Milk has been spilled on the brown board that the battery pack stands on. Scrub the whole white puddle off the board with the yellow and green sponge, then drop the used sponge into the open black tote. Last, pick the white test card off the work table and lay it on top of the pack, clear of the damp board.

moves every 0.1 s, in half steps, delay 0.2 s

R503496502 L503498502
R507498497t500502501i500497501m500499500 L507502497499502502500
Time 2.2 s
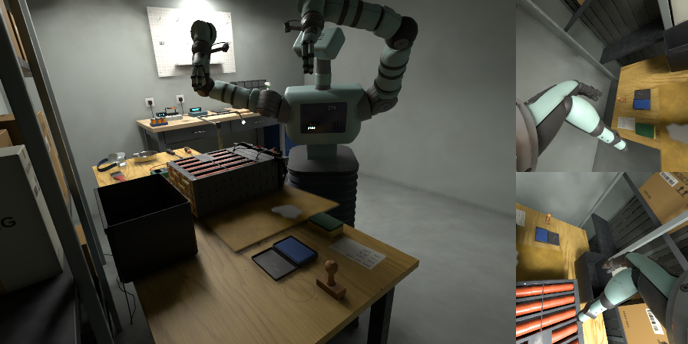C521 R454507490500600500481500402080t513490603i518589604m503590605e442508568 L536499449500600500519500598080t513510603i518411604m503410605e613477477

R512504489501504503500t500511503i500493502m500496501 L513508492496504502500
R523512472501508503500t500502501i500498501m500497500 L520518480492506504500
R535518454502510504500t500506501i500495501m500496500 L532528466490512508500
R548528438504512505500t500518502i499487502m500493500 L545544453486516510500
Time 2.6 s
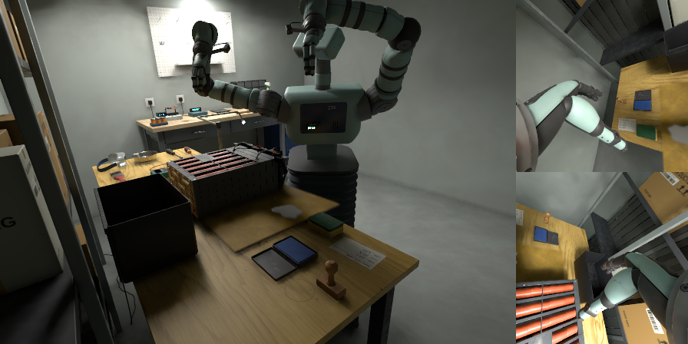C521 R457509485499600501477501403078t512495605i518585606m503586606e442507565 L539502445498600496523505597080t513510603i518411604m503410605e616479474

R561538425504516505500t500502501i500499500m500499500 L557558442482518512500
R570546419503518507500t500494499i500505499 L563566436481522514500
R574550420503518507500 L569570435481522514500
R577554423503518507500 L573572440481520514500
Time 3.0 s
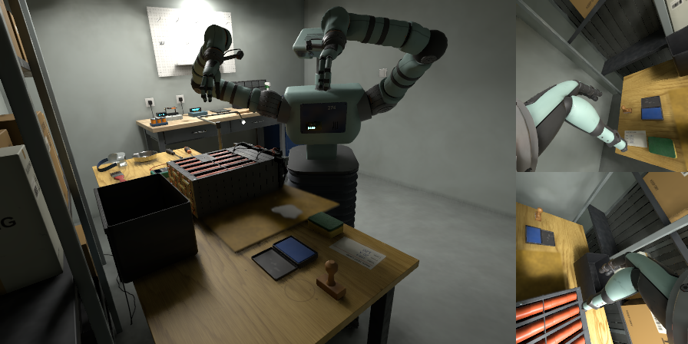C521 R470519468495600505466503406073t512498606i518583606m503584606e442503548 L550516431486598484536520591080t513510603i518411604m503410605e635493464

R578558429503518507500 L574574448482520512500
R580560436501516506500e541486393 L578576453482518512500
R583564439501516506500 L582578458485518512500
R586566446501516506500 L584580467485518512500
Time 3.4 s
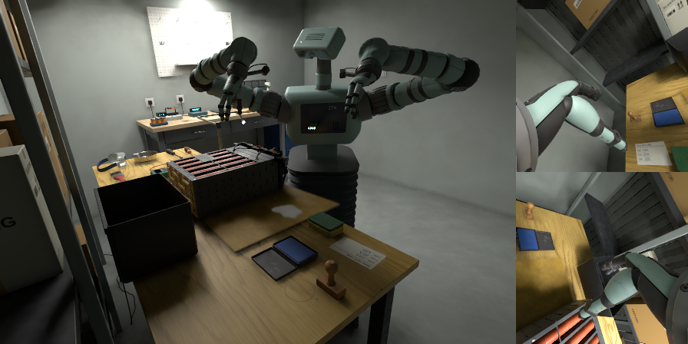C521 R485531453491599509455504411077t512494605i518584606m503585606e448500524 L564531420475594475545534583080t513510603i518411604m503410605e658514462

R587572452503516507500 L585582472485516512500
R586574456503518507500 L586582482485516512500
R586576461501518506500 L586582489485516512500
R587578466502516504500 L587582499485518512500
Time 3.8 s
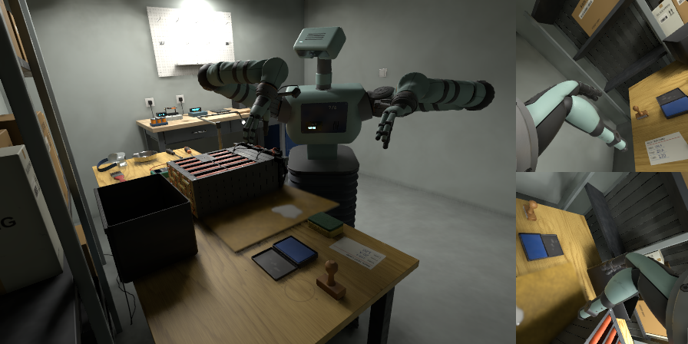C521 R506549441487598513442503419078t512494605i518584606m503585606e463499502 L585551413462587468552549570080t513510603i518411604m503410605e678529474

R586580470504518505500 L585582508485518512500
R586582475503520507500 L586580518485518512500
R585582479503520507500 L588580526484520513500
R583582483504520505500e611556448 L583578533481520514500
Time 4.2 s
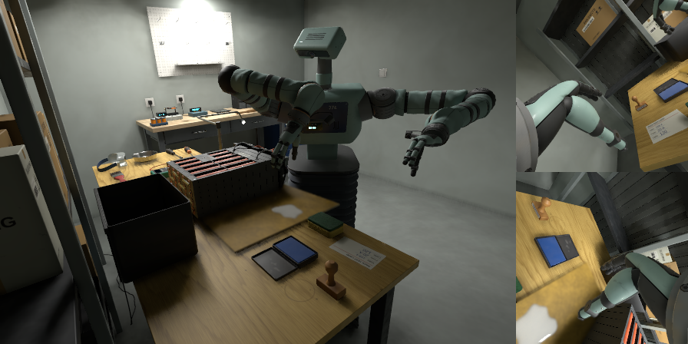C521 R523566434484597518432502427078t512494605i518584606m503585606e485504485 L602567414452580464556560558080t513510603i518411604m503410605e691534489

R580580483504520505500e611566458 L580572538481520514500
R571570487502518504500 L569562538485520512500
R559558491502516504500 L555550536488518511500
R542540494501512503500 L538534530490512508500
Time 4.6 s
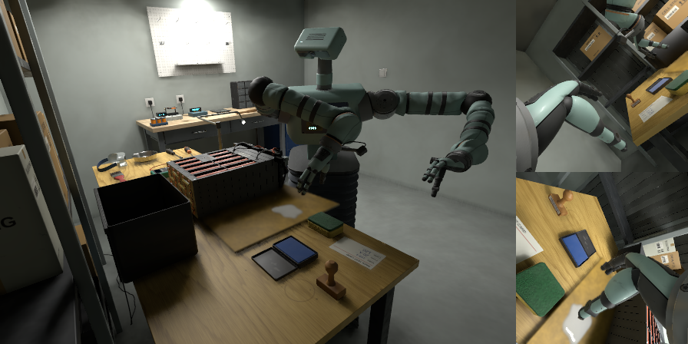C521 R541583430482596523422501438078t512494605i518584606m503585606e509515476 L620583421439569462557572540080t513510603i518411604m503410605e697537499

R525526498501508503500 L523520520494508506500
R512512500500504500500 L511508512
L501500506499502502500
hold
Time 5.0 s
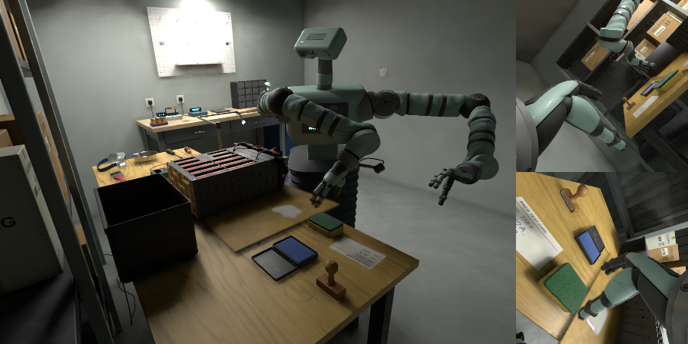C521 R548590429482595526417500444078t512494605i518584606m503585606e520522475 L626589425433564462556577532080t513510603i518411604m503410605e698539501

hold
hold
hold
hold
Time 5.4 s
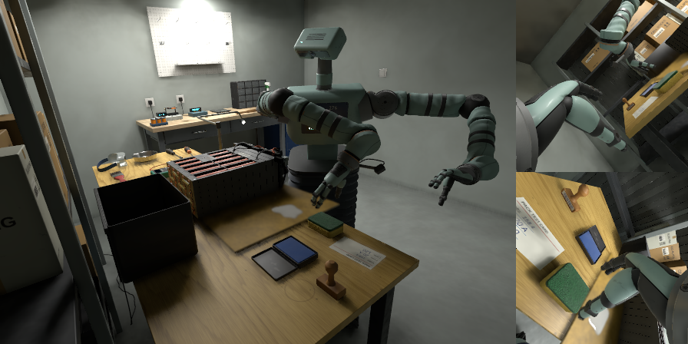C521 R548591429482595526417500444078t512494605i518584606m503585606e519522475 L626589425433564463556577532080t513510603i518411604m503410605e697539501

R497494505 L496494502
L496492502
L498494503
hold
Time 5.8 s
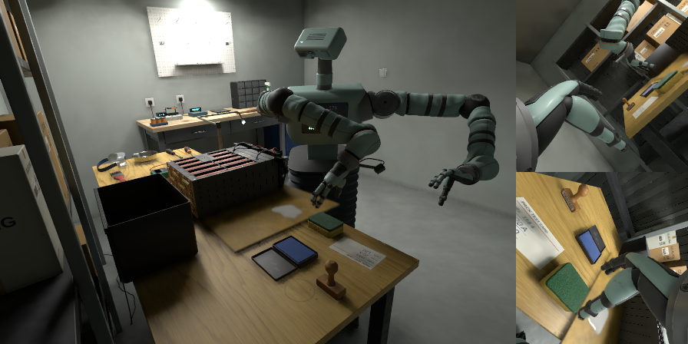C521 R547590429482595526417500444078t512494605i518584606m503585606e519522475 L626588425433564463556577532080t513510603i518411604m503410605e698539501

hold
R498506503t500502500i500499500m500498500
R496518502i500499500m500499500
R495534504t500507501i500497501m500498500
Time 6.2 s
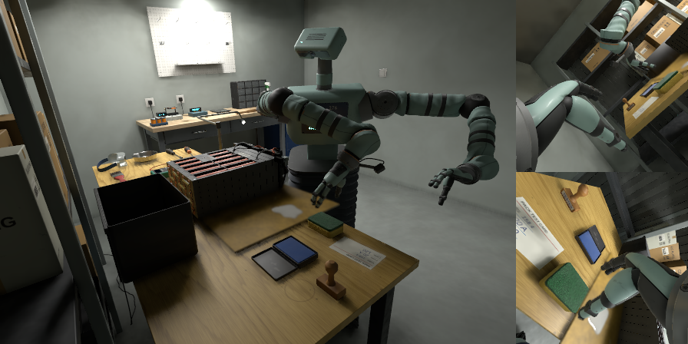C521 R547591429482595526417500443077t512495605i518584606m503584606e519522475 L626589425433564463556577532080t513510603i518411604m503410605e698539501

R496546507t500503500i500497500m500497500
R496550507i500499500m500499500
R497548505t500504501i500498500m500499500
R498540503t500499500i500500499m500498500
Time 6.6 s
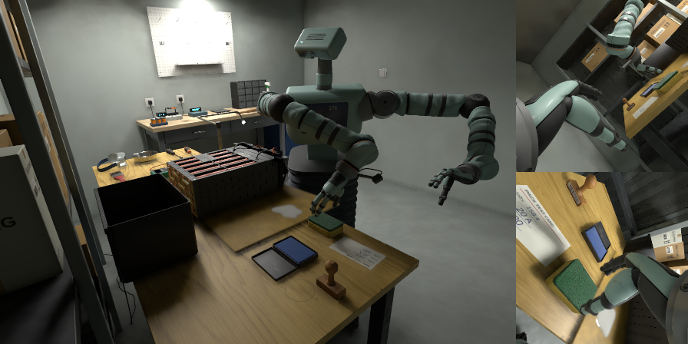C521 R547602430482595526417500444069t513499605i517581606m503582606e520529475 L626589425433564463556577532080t513510603i518411604m503410605e698539501

R498532503t500501500i500501500m500499500
R499522502t500504500i500499500m500498500
R499512502t500497500i500501500m500500499
R498504503t500501500i500497500m500498500
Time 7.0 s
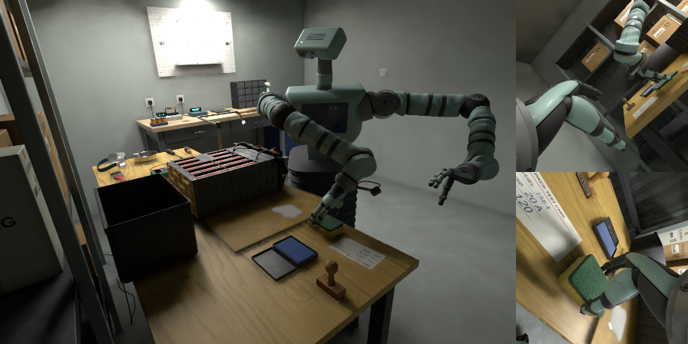C521 R547609430482595526417500444065t513502605i517580606m503580605e521535475 L626589425433564463556577532080t513510603i518411604m503410605e698539501

Rt500497499i500501499m500501500
Ri500501500m500499501
Rt500502500i500499500m500497500
Rt500502500i500496500m500495500
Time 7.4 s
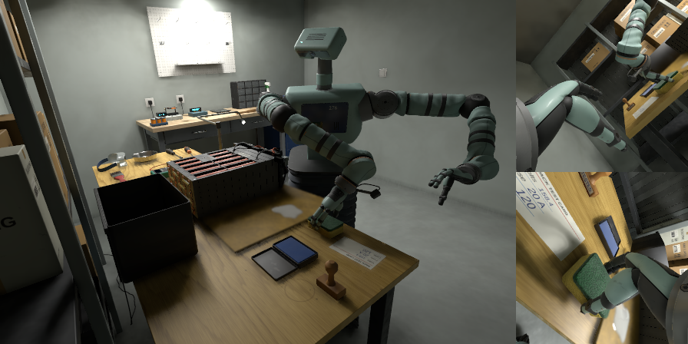C521 R547610430482595526417500444068t513500605i518581606m503580605e521535475 L626589425433564463556577532080t513510603i518411604m503410605e698539501

Rt500508500i500490500m500490500
Rt500509500i500490500m500489500
Rt500509500i500490500m500495500
Rt500509500i500496500m500495500
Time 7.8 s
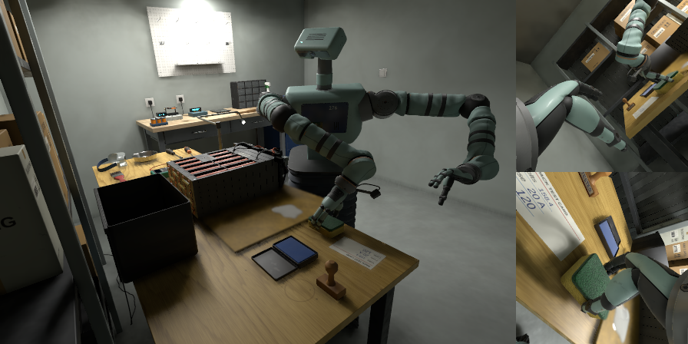C521 R547610430482595526417500444055t513504605i517573606m504572606e521535475 L626589425433564463556577532080t513510603i518411604m503410605e698539501

Rt500497500i500497500m500496500
hold
hold
Rt500499499i500497499
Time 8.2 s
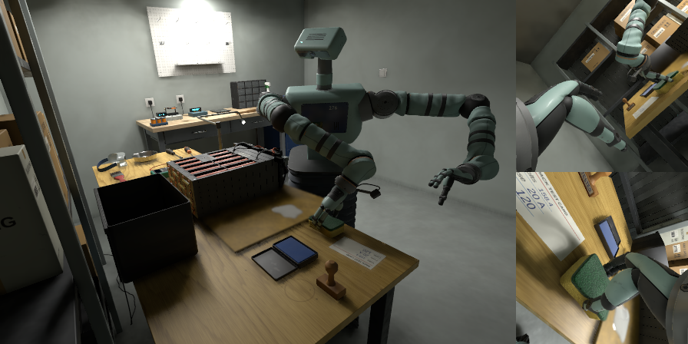C521 R547610430482595526417500444055t512501605i517570606m504568606e521535475 L626589425433564463556577532080t513510603i518411604m503410605e698539501

Rt500499500i500496500
Rt500502500i500500499m500498499
Rt500508501i500497500m500496499
Rt501510501i500496500
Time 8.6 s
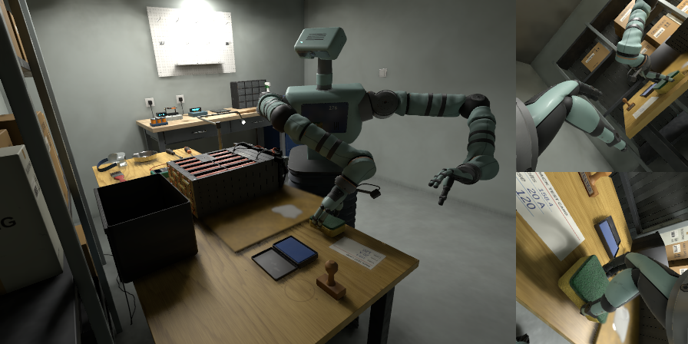C521 R547610430482595526417500444056t512499604i517569605m504567605e521535475 L626589425433564463556577532080t513510603i518411604m503410605e698539501

Ri500496500
Rt500507500
Rt500507500m500497499
Ri500496499m500496499
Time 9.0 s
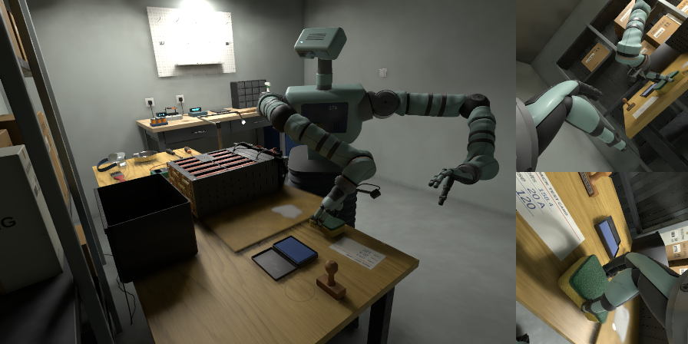C521 R547610430482595526417500444051t513503605i517567605m504566605e521535475 L626589425433564463556577532080t513510603i518411604m503410605e698539501

Rt500507500
Ri500496500m500496500
R498490503m500496500
R495480504t500507500i500496500
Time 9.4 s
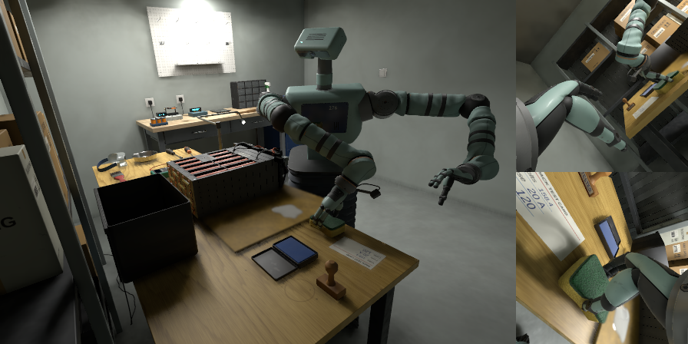C521 R547610430482595526417500444047t513505605i517566605m504564605e521535475 L626589425433564463556577532080t513510603i518411604m503410605e698539501

R493466507m500496500
R491454511500496500500t500507500i500495499m500496499
R482452517500490500500t500507500m500496499
R474454526500484500500m500496499e450464500
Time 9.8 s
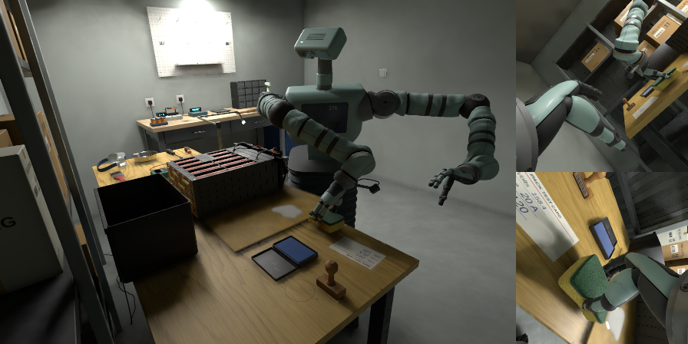C521 R545602431482595525419500442045t513506605i517564605m504563605e518529475 L626589425433564463556577532080t513510603i518411604m503410605e698539501

R463464535500474500500e434468502
R455478543502464501500t500507500
R450488546502458501500
R449494548502458501500
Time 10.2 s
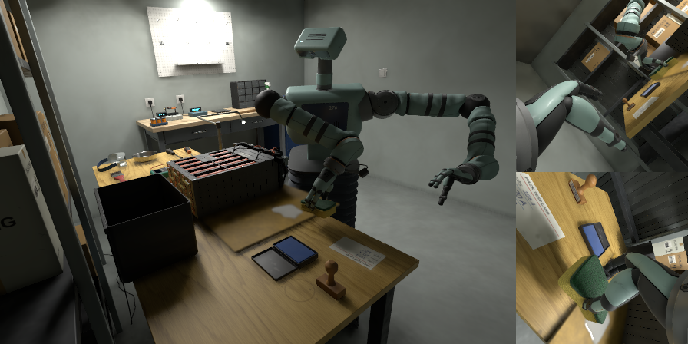C521 R538596438477595521431499428044t513506605i517563605m504562605e503521476 L626589425433564463556577532080t513510603i518411604m503410605e698539501

R452506545502464501500t500507500
R456518541500474500500
R464526534501484498500
R472528527503492499500t500507500i500496500m500496500
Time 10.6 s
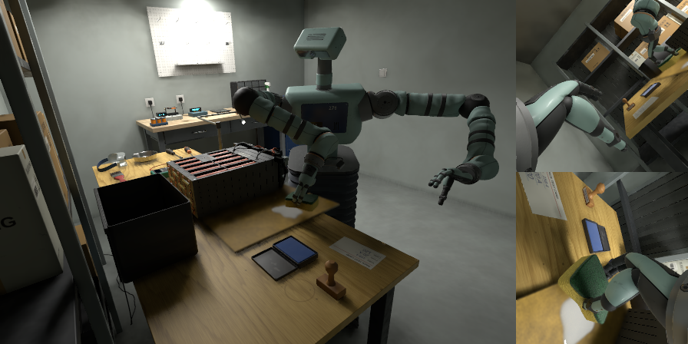C521 R528598447472595514453499412044t513506605i517563605m504562605e487520479 L626588425433564463556577532080t513510603i518411604m503410605e698539501

R481522518
R488516511
Rt500508500m500496499
hold
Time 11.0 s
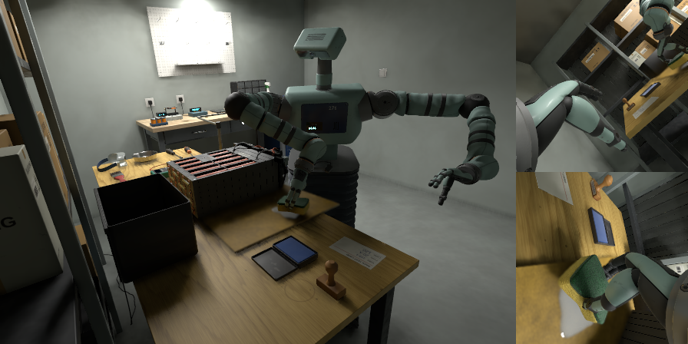C521 R523604451472595514457500410043t513506605i517563605m503561606e482524481 L626589425433564463556577532080t513510603i518411604m503410605e698539501

hold
R499504502
R499510502i500496499
R496516502
